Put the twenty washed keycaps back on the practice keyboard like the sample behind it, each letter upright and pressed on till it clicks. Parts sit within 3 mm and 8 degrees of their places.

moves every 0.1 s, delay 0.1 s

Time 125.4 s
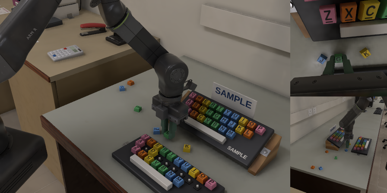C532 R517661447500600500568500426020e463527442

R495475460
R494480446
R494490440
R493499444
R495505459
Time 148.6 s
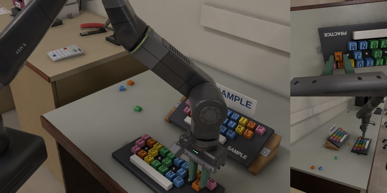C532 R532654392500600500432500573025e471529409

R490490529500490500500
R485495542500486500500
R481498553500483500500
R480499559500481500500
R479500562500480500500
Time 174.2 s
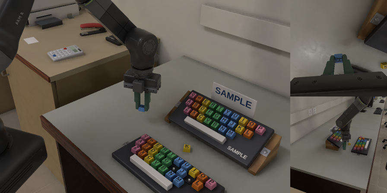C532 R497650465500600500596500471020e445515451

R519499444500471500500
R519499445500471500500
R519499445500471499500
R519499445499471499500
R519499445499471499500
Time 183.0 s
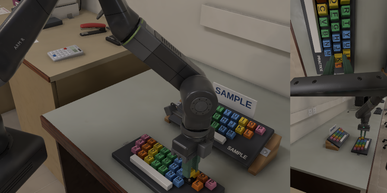C532 R528654398500600501573500569020e468525412

hold
R499499500
hold
R499502500500499500500
R499504500
R500504500
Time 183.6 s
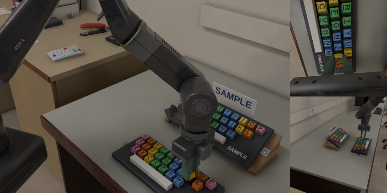C532 R528654397500600500573500568020e469526412

R500503500500499500510
R499501500500499500504
R499500500
hold
hold
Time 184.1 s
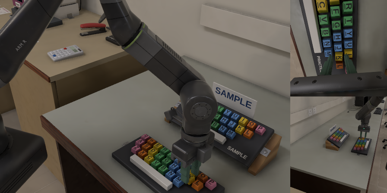C532 R528656397500600500572500569030e470527412

hold
hold
hold
R499497500500505499500
R499495500500510499483
R499495500
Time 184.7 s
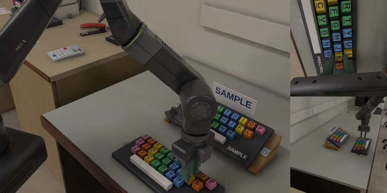C532 R528656397500600500576500565024e469527412

hold
hold
hold
hold
R499500500500501500500
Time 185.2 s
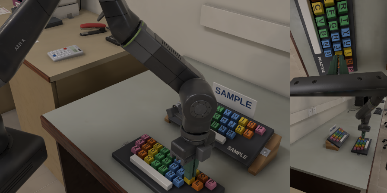C532 R528655397500600500578500562005e469526411

R499502500
R499504500500499500500
R500503501500495500500
R500502501500491500500
R499504500500493500500
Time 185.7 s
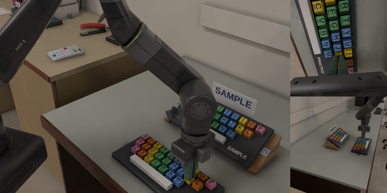C532 R528656397500600500576500565005e470527412

R499506500
R499509500
R499512500
hold
R499512501
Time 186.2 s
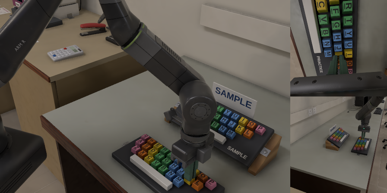C532 R528656397500600500573500569005e470527411

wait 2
R499506501
R499501500
R499493500
R499484500500500500540
R497474499500500499540
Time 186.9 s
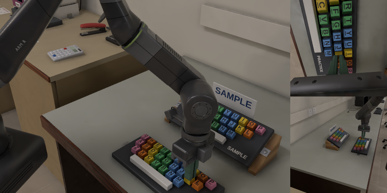C532 R528655397500600500573500569005e469527411

R495468498500500500540
R492462494500500500540
R489460490500500500540
R485462488500500500540
R485467488500500500540
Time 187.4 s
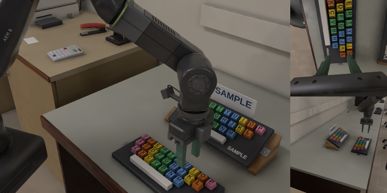C532 R525636394500600500573500569045e459516410

R487475489500500500540
R490483492500500500540
R495492496500500500526
R498497499
hold
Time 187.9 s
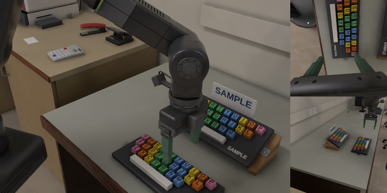C532 R520627389501600500573499569085e450509407

hold
hold
hold
hold
hold
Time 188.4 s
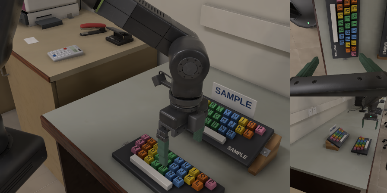C532 R520626389500600500573500569110e450509407

hold
hold
hold
hold
hold
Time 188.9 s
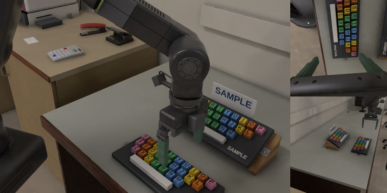C532 R520627389500600500573500569110e450509407

done
